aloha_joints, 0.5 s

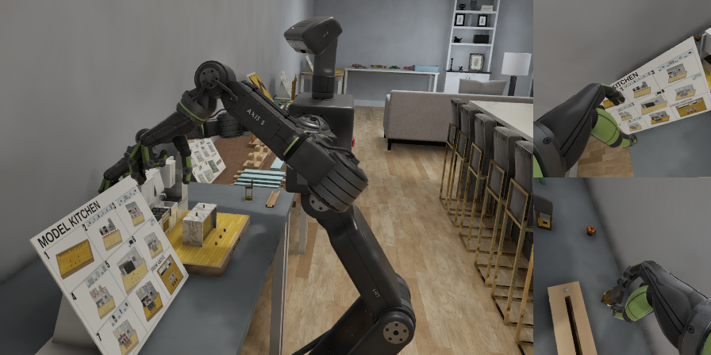R joints 77 16 -85 43 93 -46 -22, 679 -85 37, 1 0 -100, 73 68 1, 43, tips 15 18 124, 24 75 126, 6 76 125, -10 40 66, -22 39 59. L joints 102 108 -64 116 92 -90 18, 303 503 308, -1 0 -100, -98 -18 1, 71, tips 15 -3 125, 24 -90 125, 6 -90 126, -10 -40 66, -22 -39 60. Torso joints 452. Base. Camera -43 1442 598, 14 -95 -28, -99 -16 4
[1.772, 1.884, -1.116, 2.023, 1.601, -1.570, 0.310, 0.74, 0.015, -0.003, 0.125, 0.024, -0.090, 0.125, 0.006, -0.090, 0.126, -0.010, -0.040, 0.066, -0.022, -0.039, 0.060, 1.346, 0.277, -1.475, 0.758, 1.621, -0.806, -0.377, 0.45, 0.015, 0.018, 0.124, 0.024, 0.075, 0.126, 0.006, 0.076, 0.125, -0.010, 0.040, 0.066, -0.022, 0.039, 0.059, 0.452, 0.000, 0.000, 0.000]

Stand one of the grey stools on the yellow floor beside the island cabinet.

[1.772, 1.884, -1.115, 2.023, 1.601, -1.571, 0.310, 0.75, 0.015, -0.004, 0.125, 0.024, -0.090, 0.125, 0.006, -0.091, 0.125, -0.010, -0.040, 0.065, -0.021, -0.039, 0.060, 1.336, 0.268, -1.470, 0.739, 1.623, -0.802, -0.393, 0.38, 0.015, 0.023, 0.124, 0.024, 0.069, 0.126, 0.006, 0.071, 0.125, -0.010, 0.040, 0.065, -0.021, 0.039, 0.059, 0.452, 0.000, 0.000, 0.000]
